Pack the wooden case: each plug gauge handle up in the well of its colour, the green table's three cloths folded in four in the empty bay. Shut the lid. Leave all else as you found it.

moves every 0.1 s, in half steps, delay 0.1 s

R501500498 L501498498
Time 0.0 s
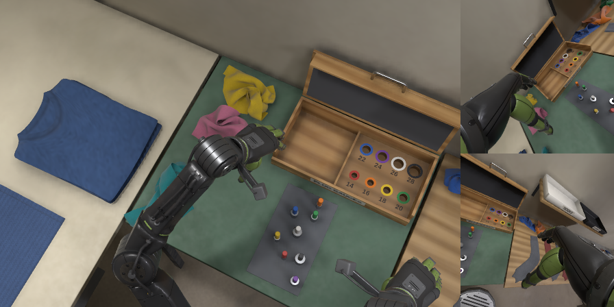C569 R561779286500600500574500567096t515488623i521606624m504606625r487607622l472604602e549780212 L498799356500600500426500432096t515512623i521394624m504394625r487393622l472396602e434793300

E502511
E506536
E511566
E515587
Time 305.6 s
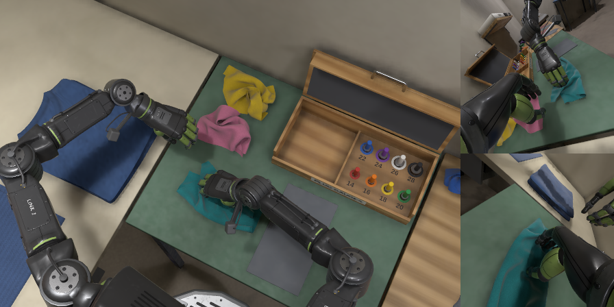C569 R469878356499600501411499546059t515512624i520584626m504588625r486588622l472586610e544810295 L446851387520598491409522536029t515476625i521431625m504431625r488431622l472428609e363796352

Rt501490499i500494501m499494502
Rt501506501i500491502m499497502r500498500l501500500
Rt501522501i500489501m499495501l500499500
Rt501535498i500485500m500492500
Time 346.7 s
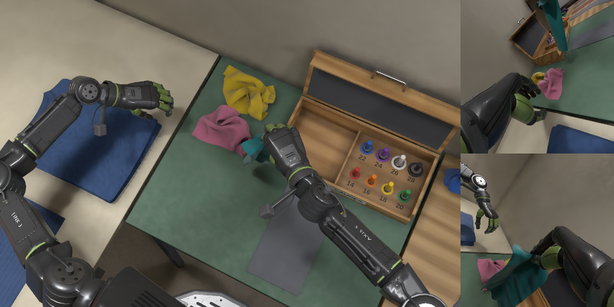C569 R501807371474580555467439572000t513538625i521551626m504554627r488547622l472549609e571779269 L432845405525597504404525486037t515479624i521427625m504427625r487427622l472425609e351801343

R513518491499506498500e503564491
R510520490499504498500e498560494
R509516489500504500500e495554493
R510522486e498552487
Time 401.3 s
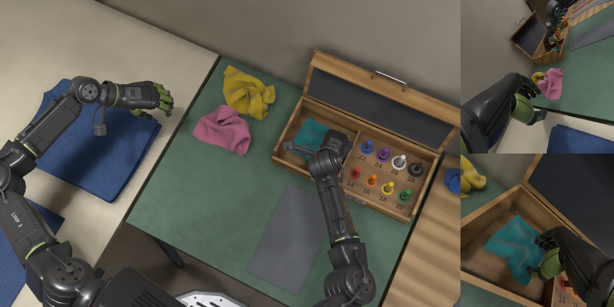C569 R544875388501600502544498590064t515509624i521588625m504586625r487585622l472588609e545819289 L432845405525597504404525486037t515479624i521427625m504427625r487427622l472425609e351801343

R504500502502500499500t500488498i500498500l501500500
R503500501t500499500i500498500m500499500r500496500l500496501
R501500502t500514502i500495501m500497500
R502498503t501525502i500492501m500495500
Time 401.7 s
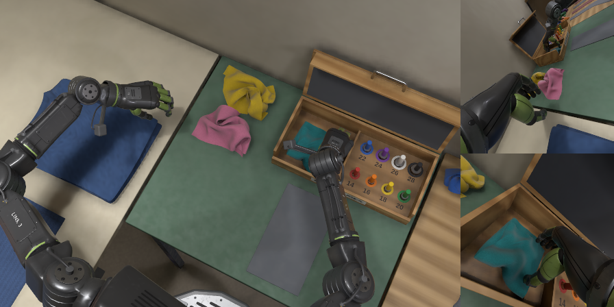C569 R545876389501600502544498590079t515496623i521590625m504589625r487588621l473590609e545819290 L432845405525597504404525486037t515479624i521427625m504427625r487427622l472425609e351801343

R505500504t501530500i500489501m500494500
R505502504i500491499r500498500l500498500
R505502504t501513498i500493499m500493500r500493500l500493500
R505500504503500498500i500493499m500490500r500488500l500488500
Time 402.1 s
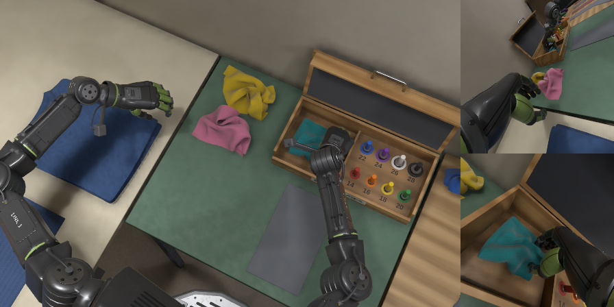C569 R545875391501600502544498590042t515524624i521578626m504582625r487584621l472586610e544819291 L432845405525597504404525486037t515479624i521427625m504427625r487427622l472425609e351801343

Rt500501500r500488500l500489500
Rt500498500m500494500r500491500l500492499
Ri500498500m500496500r500494500l500494500
R501500497r500496500
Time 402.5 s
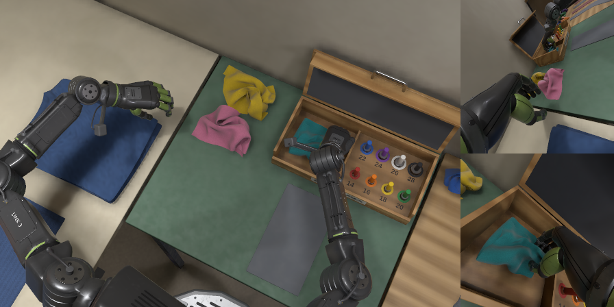C569 R546875391502600503544497590032t516526623i521573625m504573625r487570622l472572609e543819292 L432845405525597504404525486037t515479624i521427625m504427625r487427622l472425609e351801343

Rt499497501l500497500
R501500497r500498500
Rm500499500l501498500
hold
Rr500499500
R501498497r500499500l500499500
hold
R502500496r500499500
Ri500499500
hold
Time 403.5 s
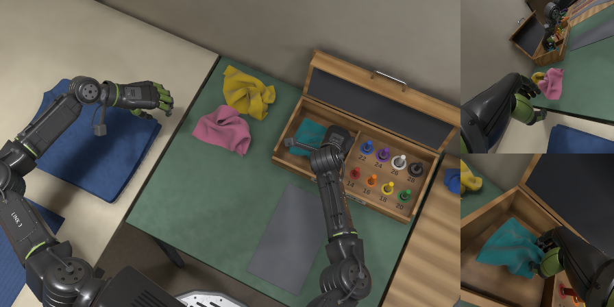C569 R546875392502600503544497590032t515524624i521572625m504570625r487565621l473567609e543819292 L432845405525597504404525486037t515479624i521427625m504427625r487427622l472425609e351801343

Rm500499500
R501498497
hold
hold
Rl500499500
hold
Rt500499500
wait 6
R502494496
R502490496503500501500t500498500i500501500m500502500r500503500l500503500
R501484497504500499500t500496500i500503500m500504500r500507500l500508500
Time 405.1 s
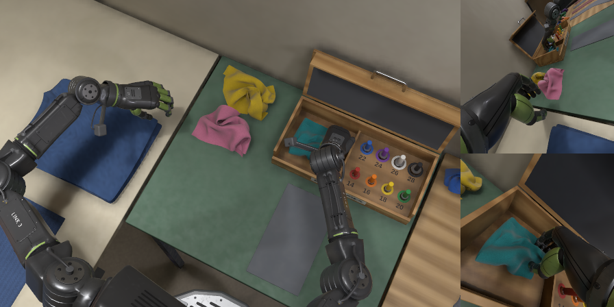C569 R546875392502600503544496590031t515524624i521571625m504569625r487565621l472566609e543818292 L432845405525597504404525486037t515479624i521427625m504427625r487427622l472425609e351801343

R501478497504502499500t500495500i500504500m500506500r500510500l500511500
R501474497504502499500
R502472499505500497500
R502472499
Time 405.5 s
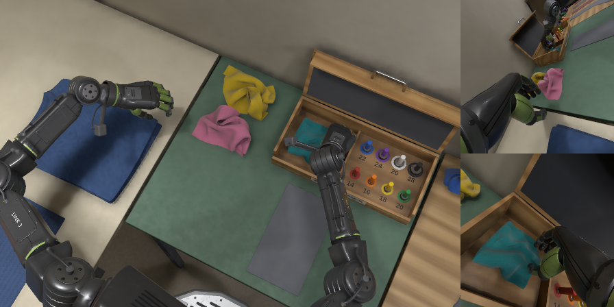C569 R546870392503600506545493589041t515519624i521575625m504575625r487575622l472577610e545818290 L432845405525597504404525486037t515479624i521427625m504427625r487427622l472425609e351801343

R502472496504500499500
R502472496504500499500
R503472493503500498500
R504472492
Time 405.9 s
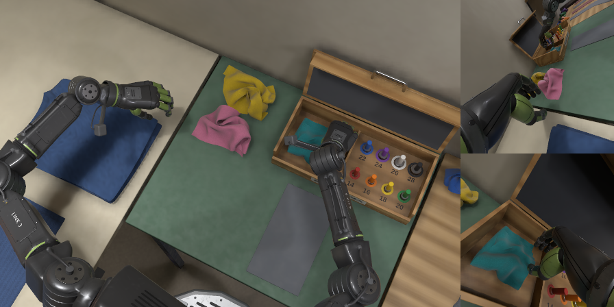C569 R546866392504600509545490589042t515518624i521575625m504575625r487575622l472578609e547817289 L432845405525597504404525486037t515479624i521427625m504427625r487427622l472425609e351801343

R507474488502500499500
R507472488
R507472488503500501500
R507474488
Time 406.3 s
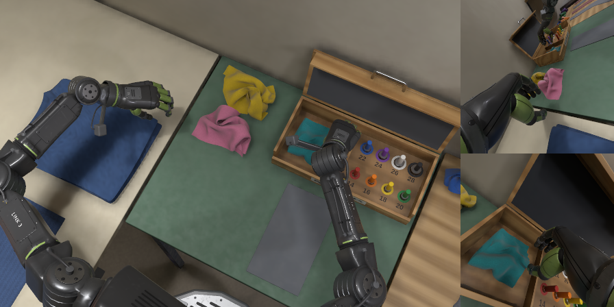C569 R547859390505599511545488589042t515518624i521575625m504575625r487575622l472578609e550816287 L432845405525597504404525486037t515479624i521427625m504427625r487427622l472425609e351801343

R507476488502500499500
R505476489
R506478491502500499500
R504484492
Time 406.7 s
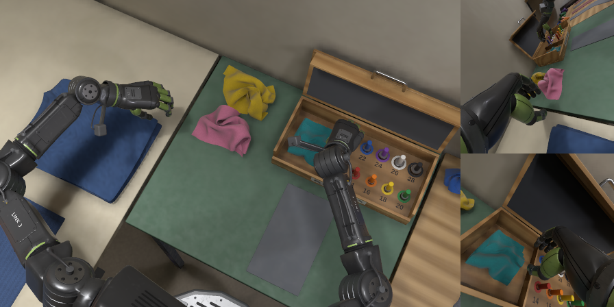C569 R549854388506599512545487589042t515518624i521575625m504575625r487575622l472578609e553815286 L432845405525597504404525486037t515479624i521427625m504427625r487427622l472425609e351801343

R501488494
hold
hold
hold
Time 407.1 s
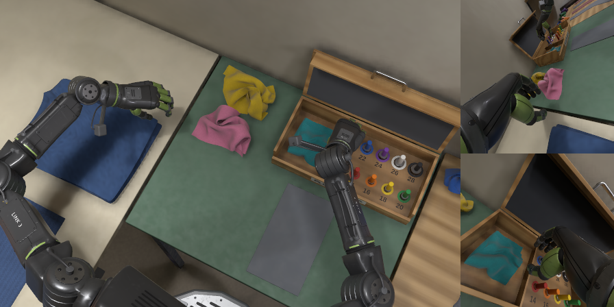C569 R549853388506599512544486589042t515518624i521575625m504575625r487575622l472578609e554814285 L432845405525597504404525486037t515479624i521427625m504427625r487427622l472425609e351801343

hold
R498492489t500504500i500496500m500495500r500495500l500496500 L505500497501502502500t500495500i500504500m500505500r500505500l500505500
R492486481e510494490 L509504496499506503500
R486478473t500504500i500496500l500496500e515492487 L515508497499510503500t500495500i500505500m500505500r500505500
R482472466501500502500t500503500i500499500m499500500l500498500 L521510498501514504500i500501500m500501500
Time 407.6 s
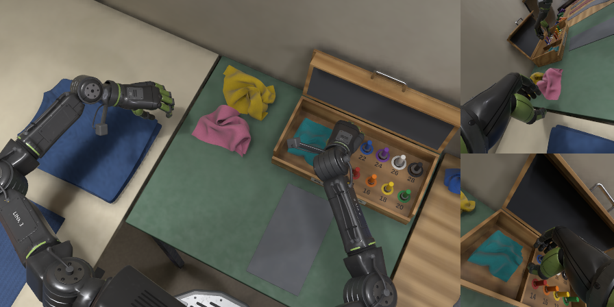C569 R548851386506599512544486589035t515522624i521571625m504571625r487571622l472574609e555814284 L433846405524597503404524488029t515475624i521431625m504432625r487431622l472430609e352802343

R476470461503500508500t501511498i500495499m500498499 L525514497502516506500t501490498i500505499m500503499
R471470454505502511500t500502500i500499500m500499500 L527516496500518507500t500497499i500502499m500502499
R469476451507506517500t501509498i500495499m500496499 L528518495500518507500t501492498i500505499m500503499
R464480452507506522500t499495502i500502501m500501501 L529518497500518507500t499505501i500499501m500499501
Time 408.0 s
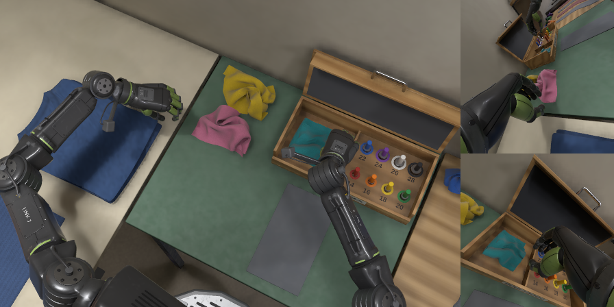C569 R543845379502599515546486588026t516528623i521568625m504569625r487570621l472573609e559814278 L438849405520598501402520499019t516469623i521435625m504434625r488432622l472430609e359804348

R462484451510506525500t499496501 L529518497500518507500
R463484450511508526500m500502501 L528518495502518506500
R463484450511508526500e515516461 L528518495503518508500i500499500m500499500
R463486453512508528500t500499500 L529518497501518509500
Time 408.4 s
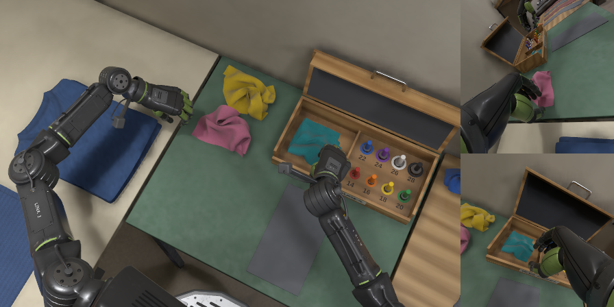C569 R534842369486596523553488584030t515525624i521570625m504570625r487570621l472573609e562818270 L444854405515599499402515513024t515473624i521434625m504433626r488432622l472430609e367807352

R468488457512508528500 L529520497500518507500
R470492460514508527500 L528522495502518506500
R470496463514508527500 L527526494503518508500
R468498464515508529500 L525526495503518508500
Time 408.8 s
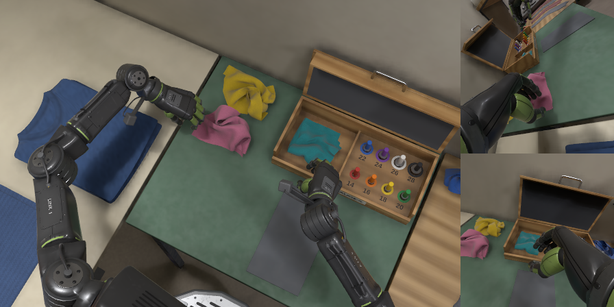C569 R525839359467588535561492579031t515524624i521570625m504570626r487570621l472573609e564823261 L450860405509600498404509528025t515473624i521433625m504433625r488432622l472430609e377808356

R470500467516508528500 L523528494503518508500
R472502470517508525500 L523528494502516506500
R475502471517508525500 L520532494502514506500
R474502469515508526500 L517532493501510504500
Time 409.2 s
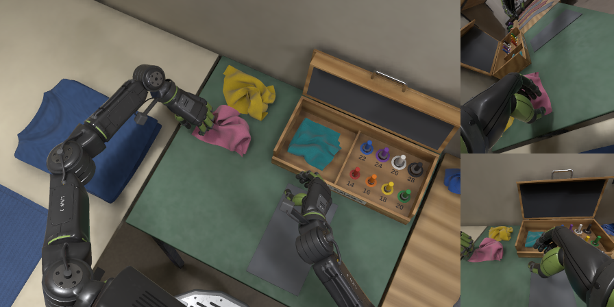C569 R518839353453574548567495574031t515524624i521570625m504570626r487570621l472573609e563830251 L455866404503600499409503540025t515473624i521433625m504433625r488432622l472430609e387810358

R474502472514506524500e489524459 L511530495502506503500
R477502477514506520500e488520465 L505528497501504502500
R483502482510504515500 L501522497
R489500488507504510500 L501514497
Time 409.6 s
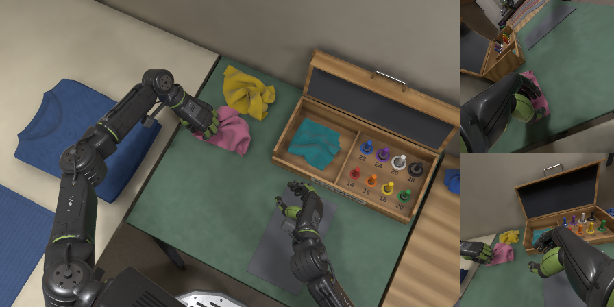C569 R513839348445560557572499570031t515524624i521570625m504570626r487570621l472573609e560835242 L457873404501600499411501545025t515473624i521433625m504433625r488432622l472430609e394812358

R495498493503502505500 L499506498
R498498497
hold
hold
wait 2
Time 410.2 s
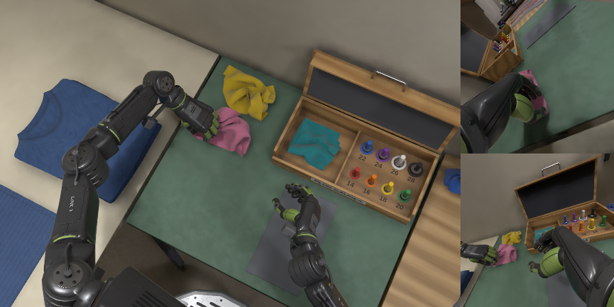C569 R512839347443557559572500569031t515524624i521570625m504570626r487570621l472573609e559837239 L457875404501600499410501545025t515473624i521433625m504433625r488432622l472430609e395813358

R497498499 L496496498
hold
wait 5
L501500497
L500502500
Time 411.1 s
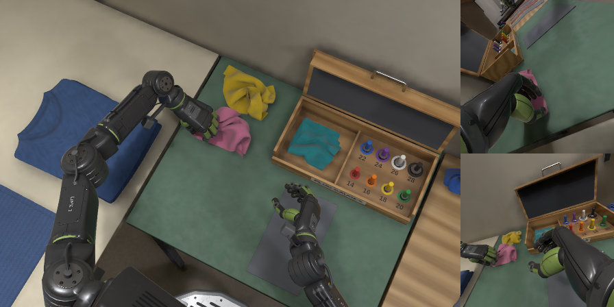C569 R512839348444557559572500569031t515524624i521570625m504570626r487570621l472573609e559837240 L457875404501600499410501545025t515473624i521433625m504433625r488432622l472430609e395813358

L501504502
L504504502
L504504502501500502500
L501504502
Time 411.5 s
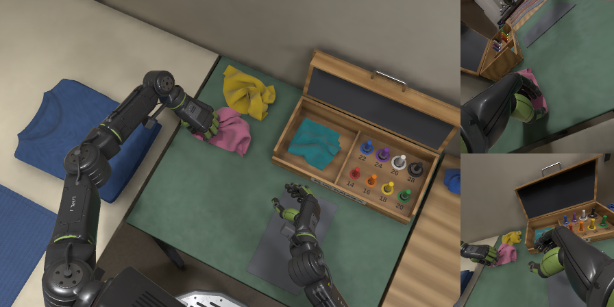C569 R512839348444557559572500569031t515524624i521570625m504570626r487570621l472573609e559837240 L457876405501600499410501545025t515473624i521433625m504433625r488432622l472430609e397813358

L499504498
L501506497
L501506497
L498498497
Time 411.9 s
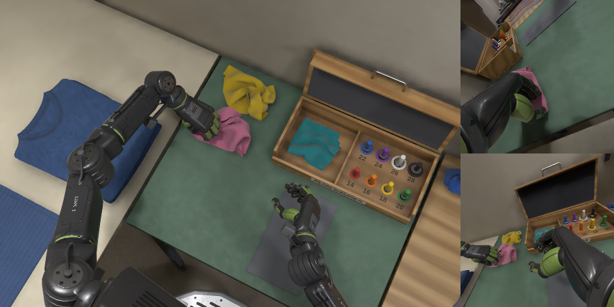C569 R512839348443557559572500569031t515524624i521570625m504570626r487570621l472573609e559837240 L457877405500600500410500545025t515474624i521433625m504433625r488432622l472430609e398814358

hold
L499498498
hold
hold
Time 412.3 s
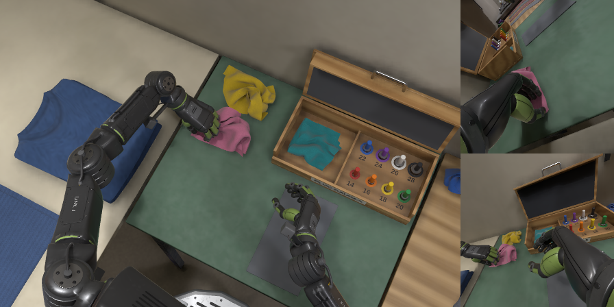C569 R512839348443557559572500569031t515524624i521570625m504570626r487570621l472573609e559837240 L457877405500600500410500545025t515473624i521433625m504433625r488432622l472430609e398814358

hold
hold
Lt500499500
L501500497
L501502497
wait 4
Lt500495500i500504500m500505500r500505500l500505500
hold
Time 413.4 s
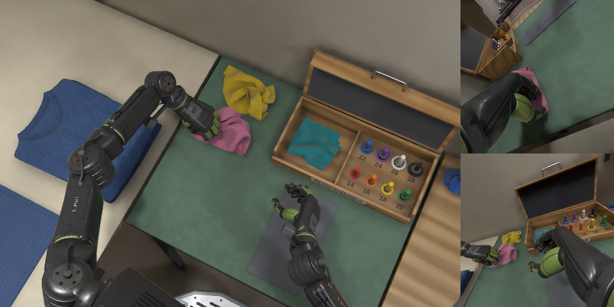C569 R512839347443557559572500569031t515524624i521570625m504570626r487570621l472573609e559837240 L457877405500600500410500544025t515473624i521433625m504433625r488432622l472430609e398814358

Li500505500m500505500r500505500l500505500
Lt500494500i500505500m500505500r500505500l500505500
Lt500493499i500505500m500505500r500505500l500505500
Lt500493499i500505500m500505500r500505500l501505500
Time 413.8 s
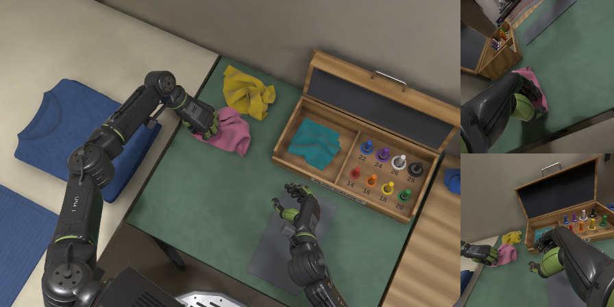C569 R512839347444557559572500569031t515524624i521570625m504570626r487570621l472573609e559837240 L457877405500600500410500544019t515472625i521438625m504438625r488438622l472435609e398813358

Lt500492499i500505500m500505500r500505500l501505500
Li500505500m500505500r500505500l500505500
L499500496t500494500i500506500m500506500r500505500l500505500
L498502497t500494500i500506500m500506500r500505500l500505500
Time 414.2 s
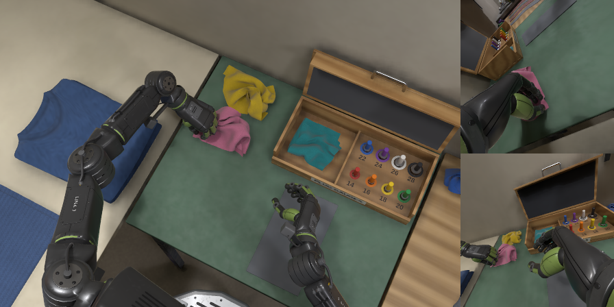C569 R512839348443557559572500569031t515524624i521570625m504570626r487570621l472573609e559837240 L458877405500600500410500544007t515467625i521444626m504445626r487445622l473443609e398814358

Lt500493499i500506499m500506499r500505500l500505500
Lt500492499i500506498m500506499r500505500l500505500
Lt500491499l500504500
Lt501486496i499507498m501502499
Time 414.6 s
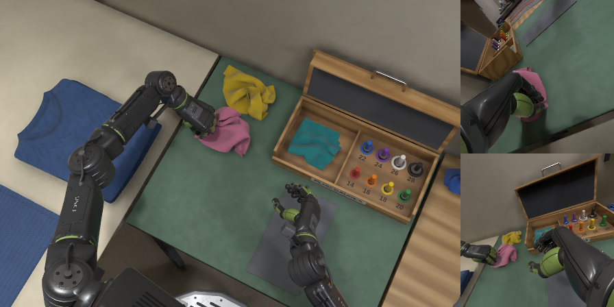C569 R512839347443557559572500569031t515524624i521570625m504570626r487570621l472573609e559837240 L458877405500600500410500545000t515464625i521449626m504451625r487451622l472449609e398814358

Lt503473488i498515494m501505497
Lt505462479i497522489m501509494
Lt505463480i498523489m501509495
L498502497t506466481
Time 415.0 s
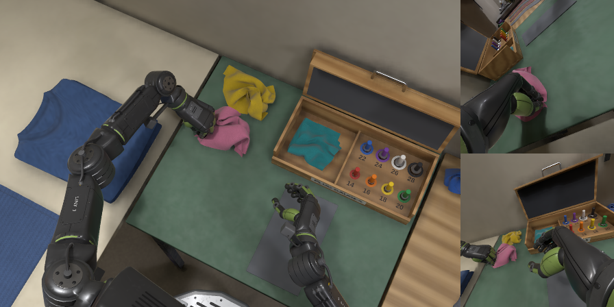C569 R512839348443557559572500569031t515524624i521570625m504570626r487570621l472573609e559837240 L458877405500600500410500545000t514458624i520449626m505455624r487453622l472451609e398814358

hold
Lt505466481
hold
Lm502506497
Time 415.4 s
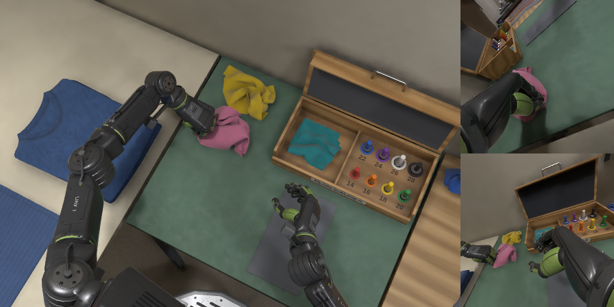C569 R512839347443557559572500569031t515524624i521570625m504570626r487570621l472573609e559837240 L458877405500600500410500545000t514456624i521449626m503457623r487453622l472451609e398814358

hold
L499494498
L498488497
L498476494501500497500
L497462492498500494500
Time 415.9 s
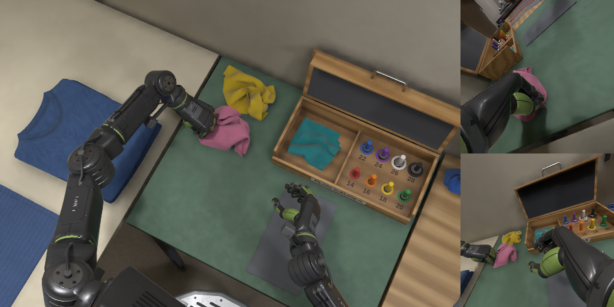C569 R512839348443557559572500569031t515524624i521570625m504570626r487570621l472573609e559837240 L457877405500600500410500545000t514454623i522449626m503456624r487453622l472451609e398813358

L497448492497500492500
L499438488497500492500
L497434485497500492500
L496434481496500491500
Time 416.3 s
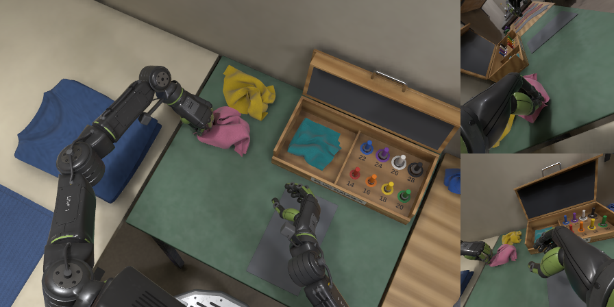C569 R512839348443557559572500569031t515524624i521570625m504570626r487570621l472573609e559837240 L457867403505600498411505545000t514454623i522449626m503456624r487453622l472451609e392811358

L497436478495500489500
L497436478493500490500e473482499
L498436479493500490500
L498434479495500489500
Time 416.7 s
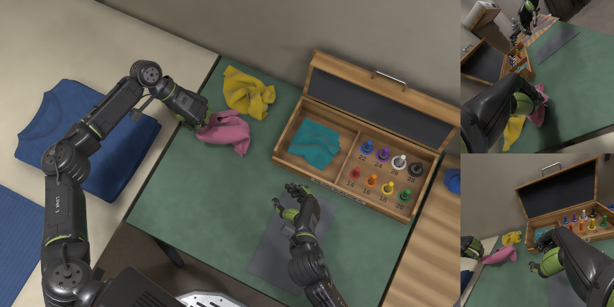C569 R512839348443557559572500569031t515524624i521570625m504570626r487570621l472573609e559837240 L457853399512599495411513544000t514454623i522449626m503456624r487453622l472451609e384808357

L499436477495500489500
L497436478495500489500
L497436478495500489500
L499436477495500489500
